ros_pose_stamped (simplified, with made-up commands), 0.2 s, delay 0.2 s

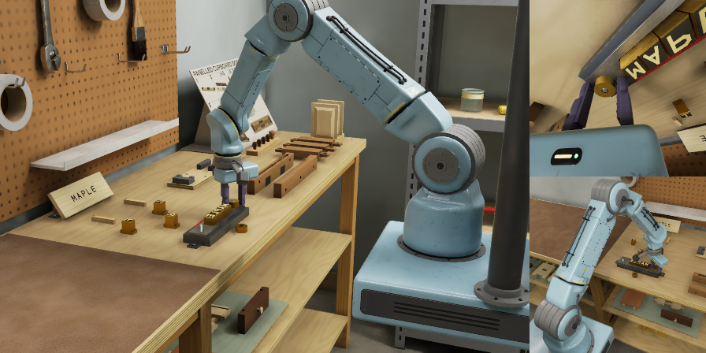R 568 -129 38, 1 0 -100, 53 85 1, 35. Base. Camera -49 1279 551, 33 -90 -28, -94 -35 1
pose: {position: {x: 0.5683, y: -0.1289, z: 0.0381}, orientation: {x: 0.273, y: 0.962, z: 0.003, w: 0.002}}
gripper: {position: 0.0355}
base: {forward: 0.0000, left: 0.0000, turn_left: 0.000}

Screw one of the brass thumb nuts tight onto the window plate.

pose: {position: {x: 0.5531, y: -0.1279, z: 0.0387}, orientation: {x: -0.185, y: 0.983, z: 0.007, w: 0.002}}
